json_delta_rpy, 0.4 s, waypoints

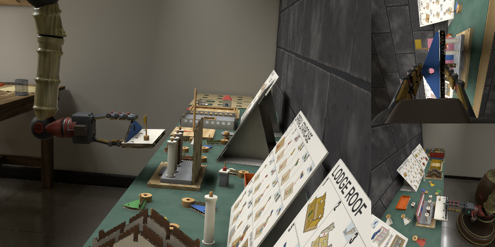R 579 90 138, 94 -35 4, 4 -1 -100, 63. Camera 420 -1356 441, 22 96 -19, 98 -21 4

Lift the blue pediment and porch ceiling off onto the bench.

{"arm": {"position": {"x": -2.4, "y": -0.3, "z": -80.1}, "rotation": {"roll": -1.6, "pitch": -3.8, "yaw": 0.6}, "grip": 0.46}}
